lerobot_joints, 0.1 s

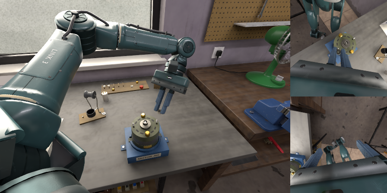R joints 110 65 -85 122 -71 104 -98, 351 -261 233, 1 0 -100, -37 -93 0, 110. L joints 112 33 -117 86 136 -103 46, 396 182 173, -59 0 -81, 1 100 0, 14. Torso joints 382. Base. Camera 101 48 473, 66 44 -61, 55 -83 0
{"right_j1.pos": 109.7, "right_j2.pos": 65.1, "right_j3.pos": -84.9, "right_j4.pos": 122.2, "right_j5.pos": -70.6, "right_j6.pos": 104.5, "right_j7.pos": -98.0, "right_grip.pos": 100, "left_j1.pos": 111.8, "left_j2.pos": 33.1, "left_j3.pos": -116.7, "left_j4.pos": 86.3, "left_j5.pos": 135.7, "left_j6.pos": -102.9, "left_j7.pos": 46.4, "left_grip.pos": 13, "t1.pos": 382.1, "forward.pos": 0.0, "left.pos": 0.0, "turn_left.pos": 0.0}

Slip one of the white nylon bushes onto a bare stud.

{"right_j1.pos": 109.7, "right_j2.pos": 65.1, "right_j3.pos": -84.9, "right_j4.pos": 122.3, "right_j5.pos": -70.6, "right_j6.pos": 104.5, "right_j7.pos": -98.0, "right_grip.pos": 100, "left_j1.pos": 111.8, "left_j2.pos": 33.5, "left_j3.pos": -116.7, "left_j4.pos": 87.4, "left_j5.pos": 135.5, "left_j6.pos": -102.4, "left_j7.pos": 46.7, "left_grip.pos": 0, "t1.pos": 382.1, "forward.pos": 0.0, "left.pos": 0.0, "turn_left.pos": 0.0}
